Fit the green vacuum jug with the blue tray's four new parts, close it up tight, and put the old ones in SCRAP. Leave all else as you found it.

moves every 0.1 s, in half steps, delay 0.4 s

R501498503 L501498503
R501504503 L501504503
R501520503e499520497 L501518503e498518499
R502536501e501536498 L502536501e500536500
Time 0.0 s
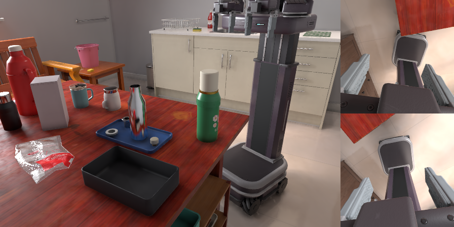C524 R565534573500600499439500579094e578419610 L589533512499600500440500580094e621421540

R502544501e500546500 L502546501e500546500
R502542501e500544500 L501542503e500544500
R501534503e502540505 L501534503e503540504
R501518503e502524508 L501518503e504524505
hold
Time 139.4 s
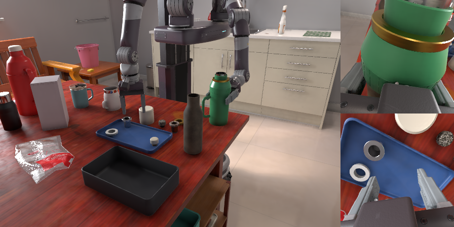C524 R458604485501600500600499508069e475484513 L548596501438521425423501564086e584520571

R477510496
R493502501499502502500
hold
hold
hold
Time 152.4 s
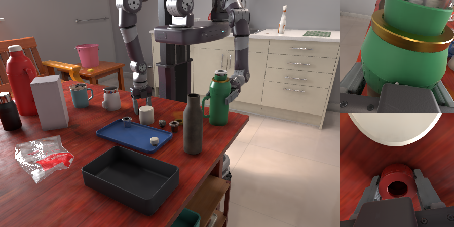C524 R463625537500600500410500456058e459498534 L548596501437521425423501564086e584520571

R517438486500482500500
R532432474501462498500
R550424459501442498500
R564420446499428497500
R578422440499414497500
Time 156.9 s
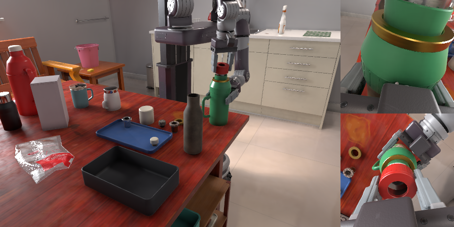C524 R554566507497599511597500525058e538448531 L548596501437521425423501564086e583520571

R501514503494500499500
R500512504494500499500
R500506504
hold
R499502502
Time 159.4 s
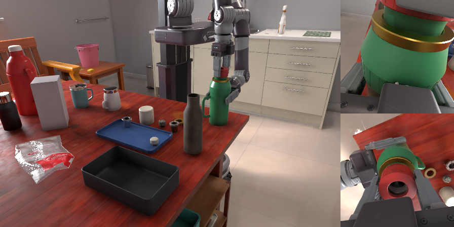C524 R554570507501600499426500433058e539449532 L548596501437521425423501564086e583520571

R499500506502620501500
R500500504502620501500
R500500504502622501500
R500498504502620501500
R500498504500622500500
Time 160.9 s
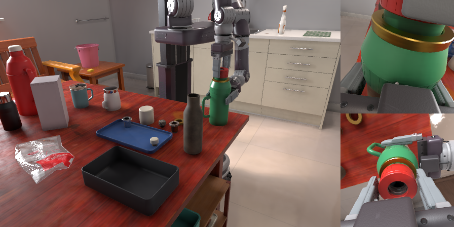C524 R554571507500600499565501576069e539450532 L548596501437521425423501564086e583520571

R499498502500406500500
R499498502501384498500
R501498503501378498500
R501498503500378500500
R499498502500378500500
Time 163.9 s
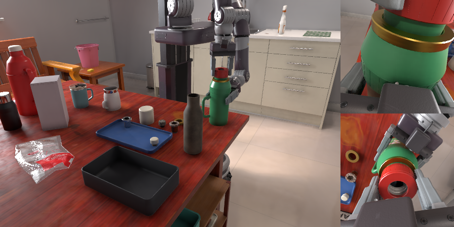C524 R554571507500600500599500510058e539450532 L548596501437521425423501564086e583520571

R501498503500524500500
R501498503500552500500
R499498502500580500500
R498498504500602500500
R498498504500616500500
R501498503499616502500
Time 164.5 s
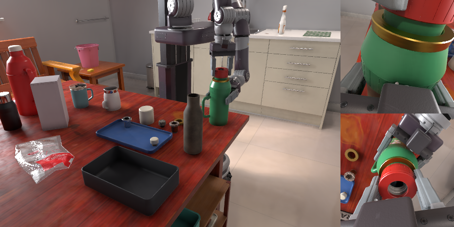C524 R554571507500600500600500499058e539450532 L548596501437521425423501564086e583520571

R501498503499616502500
R498498504500616500500
R498498504500618500500
R498498504499618502500
R498498504499618502500
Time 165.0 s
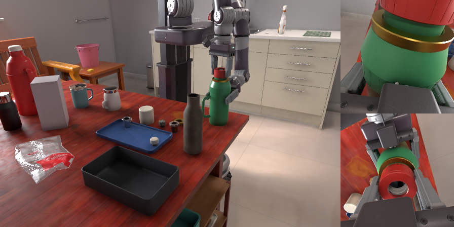C524 R554571507500600500565499424058e539450532 L548596501437521425423501564086e583520571

R498498504500618500500
R498498504502616501500
R498498504502616501500
R500498504500618500500
R500498504500618500500
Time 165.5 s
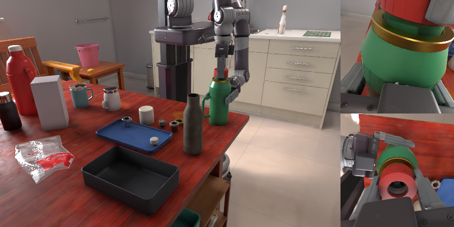C524 R554571507501600499464500407058e539450532 L548596501437521425423501564086e583520571

R500498504502616501500
R498498504502618501500
R500498504500618500500
R499498506500616500500
R500498504502616501500
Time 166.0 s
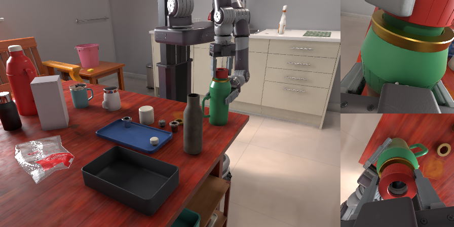C524 R554571507501600499401500488058e539450532 L548596501437521425423501564086e583520571

R500498504502618501500
R500498504500616500500
R500498504500616500500
R500498504500618500500
R500498504500612500500
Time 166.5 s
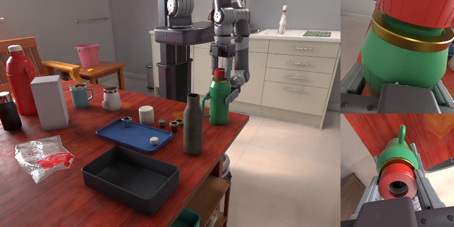C524 R554571507500600499442501582058e539450531 L548596501437521425423501564086e583520571

R500498504500588500500
R501498503500560500511
R501498503500530500500
R499498502500510500500
hold
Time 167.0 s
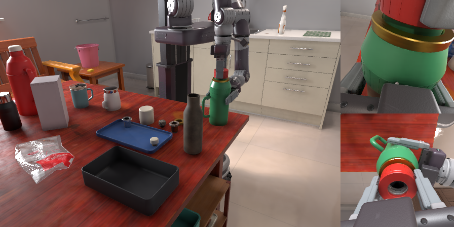C524 R554572507500600499543501590058e540450532 L548596501437521425423501564086e583520571

R501498503500492500500
R501498503500458500500
R501498503500420500500
R499498502500402500500
R499498502501398498500
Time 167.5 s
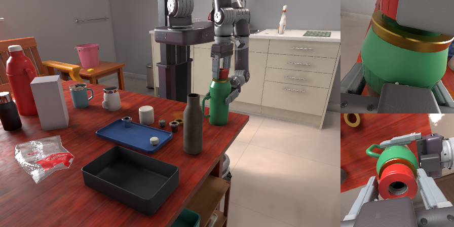C524 R554572507500600500566500575069e540450531 L548596501437521425423501564086e583520571

R499498502501398498500
R501498503500400500500
R501498503500398500500
R500498504500398500500
R499498502500398500500
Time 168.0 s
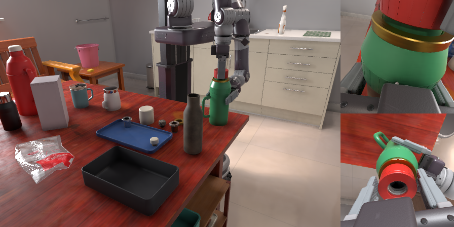C524 R554572507500600500505500600069e539450531 L548596501437521425423501564086e583520571

R499498502500400500500
R501498503500400500500
R501498503500402500500
R501498503500420500500
R498498504500444500480
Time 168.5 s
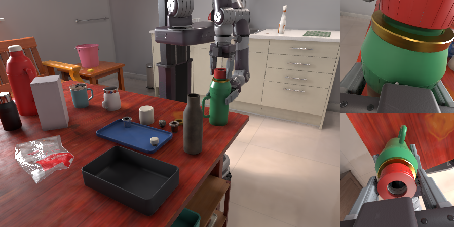C524 R554572507500600500423500564069e540450531 L548596501437521425423501564086e583520571

R498498504500470500500
hold
hold
R501498503500504500500
R501498503500524500500
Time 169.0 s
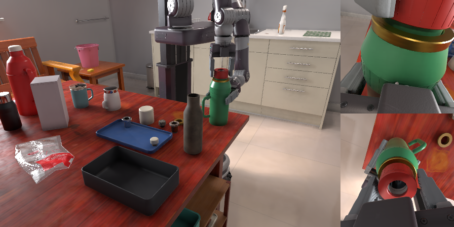C524 R554572507500600499401500489057e540450531 L548596501437521425423501564086e583520571

R499498502500550500500
R499498502500582500500
R498498504500606500500
R500498504500618500500
R500498504500620500500
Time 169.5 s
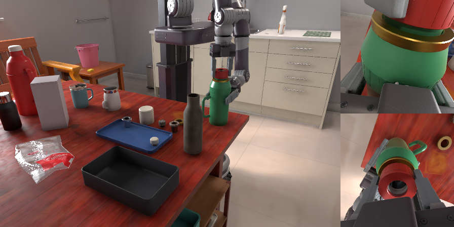C524 R554572507500600499400500499057e540450531 L548596501437521425423501564086e583520571

R499498502500622500500
R498498504500618500500
R498498504500596500500
R500498504499572502500
R501498503499560502500
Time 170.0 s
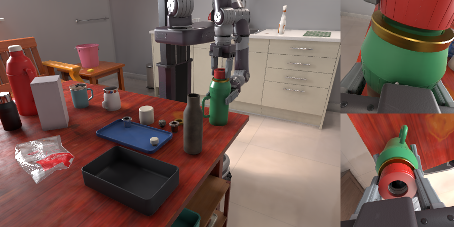C524 R554572507500600500436500577057e540450531 L548596501437521425423501564086e583520571

R499498502500558500500
R499498502500544500500
hold
hold
hold
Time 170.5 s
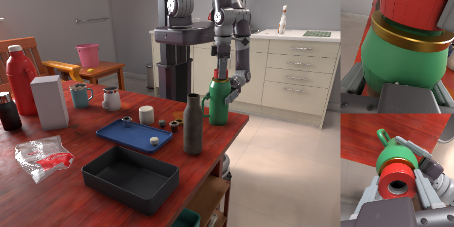C524 R554572507500600500508500600057e540450531 L548596502434521428426500567086e584520571

R501498503500500500519
R501498503500490500500
hold
R498494504
R498476504498500499500
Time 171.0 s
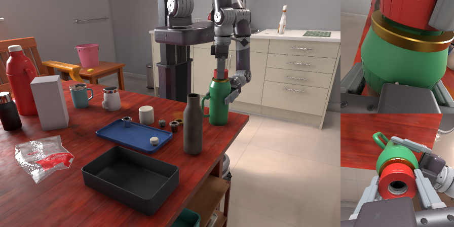C524 R554572507500600500523500597058e540450531 L548596502434521428426500567086e584520571

R498454504498500499483
R490440501
R473444499
R438476496502504501500
R408512493502506501500
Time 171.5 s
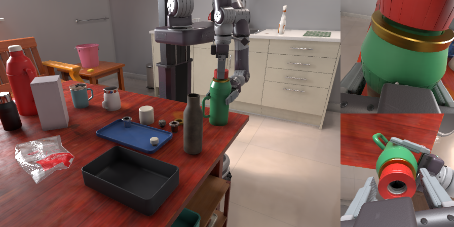C524 R554569507500600499518501598077e538447534 L548596501438521425423501564086e583520571

R391538490
R385552489500504500500
R381560492499504502500
R381560492499504502500
R384560491499504502500
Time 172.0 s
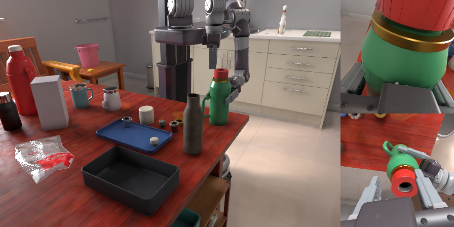C524 R542562506501600500521500598060e529443536 L548596501437521425423501564086e583520571

R381560492499504502500
R381560492499504502500
R382560490498504504500
R382562490498504504500
R382562490499504502500
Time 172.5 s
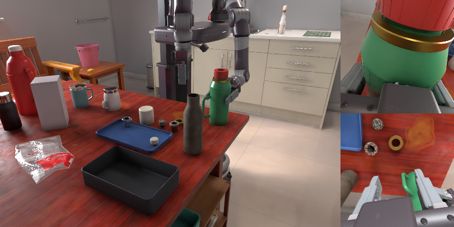C524 R511577502501600500524499597060e511453523 L548596501438521425423501564086e583519571

R380562489499504502500
R382560490499504502500
R393554491499504502500
R404550493498504504500
R427538496
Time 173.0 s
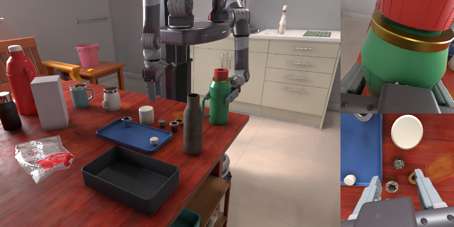C524 R480593499501600500528500596060e488469517 L548596501438521425423501564086e584519571

R449526497499502502500
R475512500
hold
hold
R501498503499500502500
